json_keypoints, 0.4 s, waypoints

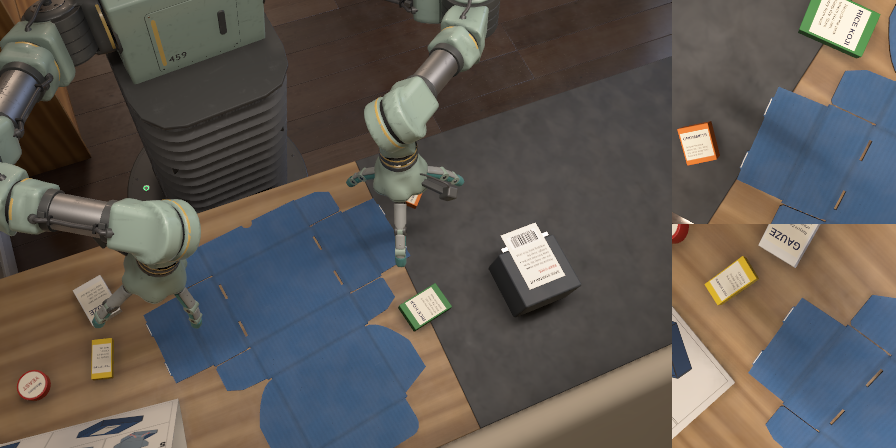R 520 -252 1017, -4 -26 -97, -14 96 -25, 142, tips 0 -85 145, 72 41 146, -72 41 146. L 558 193 999, 24 10 -96, 83 -53 16, 142, tips 0 109 127, 95 -55 129, -95 -55 129. Base. Camera 889 -182 2024, -32 23 -92, 45 89 6
{"right": {"points": [524.5, -221.3, 1133.1, 530.9, -330.0, 1037.6, 508.2, -174.7, 996.9], "thumb": [0.0, -84.9, 145.0], "index": [71.6, 41.5, 146.1], "middle": [-71.6, 41.5, 146.1]}, "left": {"points": [528.6, 181.6, 1115.1, 625.3, 150.2, 1012.0, 490.6, 236.8, 986.7], "thumb": [0.0, 108.8, 127.2], "index": [94.7, -54.6, 129.2], "middle": [-94.7, -54.6, 129.2]}, "base": [0.0, 0.0, 0.000]}

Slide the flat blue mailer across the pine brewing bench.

{"right": {"points": [581.0, -218.7, 1072.8, 595.2, -341.1, 996.6, 557.8, -197.4, 931.4], "thumb": [0.0, -82.1, 146.4], "index": [70.6, 41.4, 146.3], "middle": [-71.1, 41.3, 146.3]}, "left": {"points": [556.0, 208.3, 1077.1, 668.2, 248.5, 994.8, 516.6, 232.3, 939.8], "thumb": [0.0, 108.8, 127.1], "index": [94.8, -55.1, 128.7], "middle": [-94.8, -55.1, 128.7]}}
